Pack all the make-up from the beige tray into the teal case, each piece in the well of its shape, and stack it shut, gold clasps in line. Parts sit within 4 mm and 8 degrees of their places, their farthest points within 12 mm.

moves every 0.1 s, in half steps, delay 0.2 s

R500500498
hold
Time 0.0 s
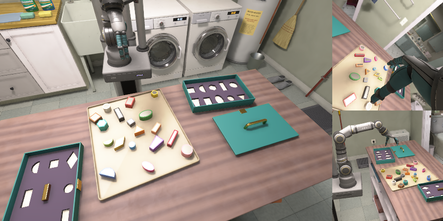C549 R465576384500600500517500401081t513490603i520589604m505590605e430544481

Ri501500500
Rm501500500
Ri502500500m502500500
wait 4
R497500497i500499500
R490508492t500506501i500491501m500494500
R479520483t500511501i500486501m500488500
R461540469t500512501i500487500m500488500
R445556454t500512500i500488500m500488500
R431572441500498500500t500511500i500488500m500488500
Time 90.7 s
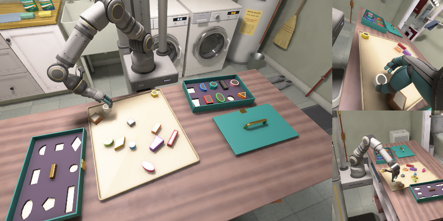C549 R432641381510597523592500461045t513510605i520568606m505568606e448559428

R502530500t500505500i500495500m500494500
R500522500t500505500i500494500m500494500
R500514500t500505500i500494500m500494500
Rt500505500i500494500m500494500
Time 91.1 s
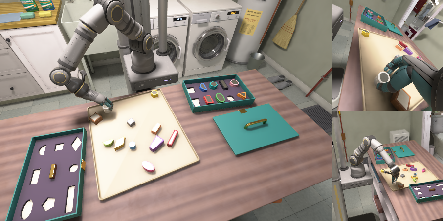C549 R432646381510597523592500460034t513515605i520562606m505562606e447560426

Rt500501500i500499500m500499500
Rt500506499i499497499m500497499
Rt500512497i499495498m500495497
Rt500515496i499493498m500493497
hold
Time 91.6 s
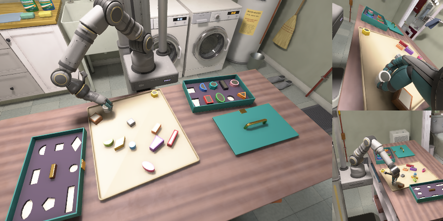C549 R432647381510597523592500460029t513518605i520559605m505559605e447560426

R508496500t501514497i499493499m500493498
R519490501
R542482504
R568476508500498500500
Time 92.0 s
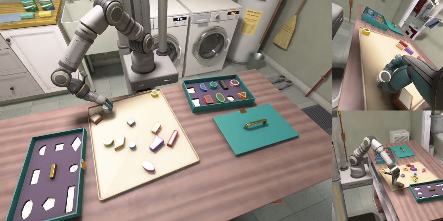C549 R433646381510597523592500460029t513518604i520559605m505559605e447560426

R596472511500496500500
R615472514500496500500
R626472518500496500500
R632474518500496500500
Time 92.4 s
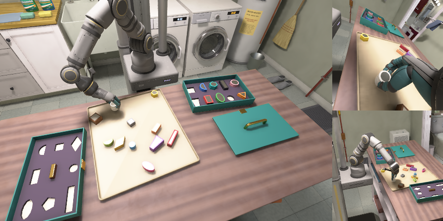C549 R446643382509597523592500461029t513518604i520559605m505559605e454554432

R634474518502494500500
R634476518
R634478518501494498500
R634480518500494498500
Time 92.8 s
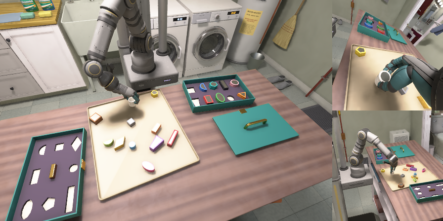C549 R471638386508597523593501464029t513518604i520559605m505559605e462548440

R634480518
R636480517500496500500
R634482518500496500500
R636484517500494498500
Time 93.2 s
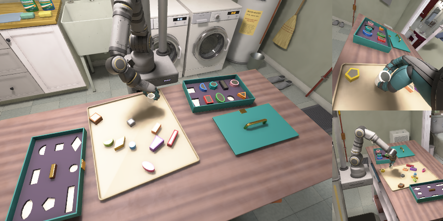C549 R490635388508597523594500466029t513518604i520559605m505559605e467546447

R634486518500494498500
R634486516500494498500
R634486516
R636488517500496498500
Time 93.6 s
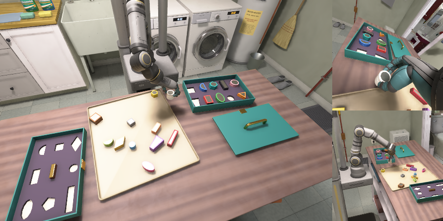C549 R513633391507597524595500470029t513518604i520559605m505559605e471545449

R636490517500496498500
R636492517500494498500
R634494518500494500500
R636496517
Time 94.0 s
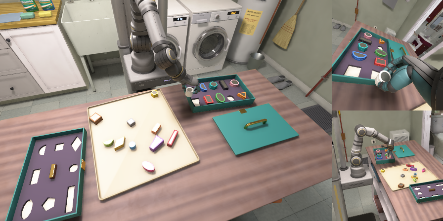C549 R538631394506597524596500473029t513518604i520559605m505559605e475546446

R636500517500496498500
R636504515500496498500
R634510516500494498500
R632516516500494498500
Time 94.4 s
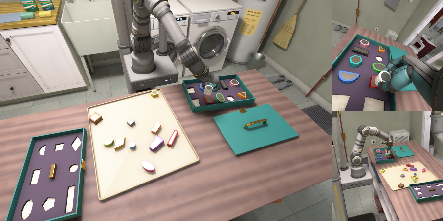C549 R558631397506597524597500475029t513518604i520559605m505559605e481550439

R625526514
R613538513500496498500
R587546509
R553548505500498500500
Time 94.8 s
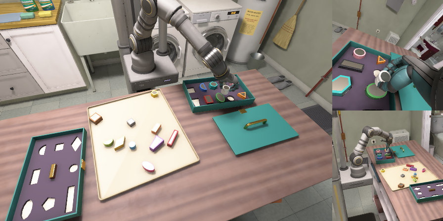C549 R581636400505597525598500478029t513518604i520559605m505559605e493557432

R525538500
hold
hold
hold
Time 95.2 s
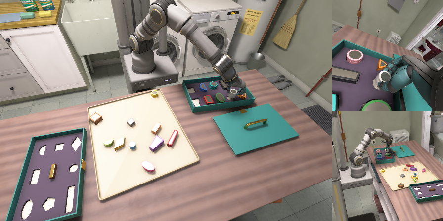C549 R586641400505597525598501479029t513518604i520559605m505559605e498562429

hold
hold
hold
R496498499
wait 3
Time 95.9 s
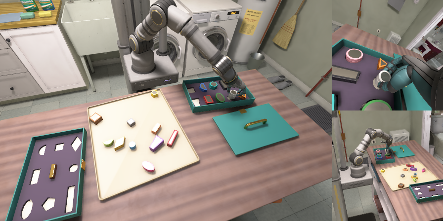C549 R586642400505597524598500479029t513518604i520559605m505559605e498562429

R498502500501498498500
R496506499501498496500
R496514499
R496518499
R498520500e507506496
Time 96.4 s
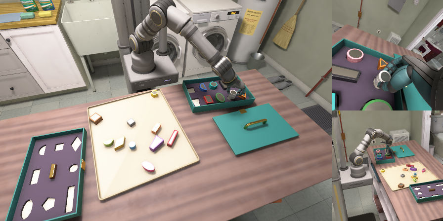C549 R586643400506597525598499480029t513518604i520559605m505559605e498562428

R500518500
R498514499
hold
hold
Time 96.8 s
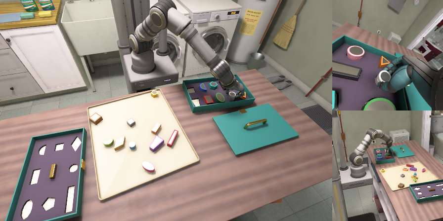C549 R586646400507597525598499480029t513518604i520559605m505559605e499563427

hold
Rt501511498i499494499m500495499
Rt500504500i500498500m500498500
Rt500499500i500501500m500501500
Rt500499500i500501500
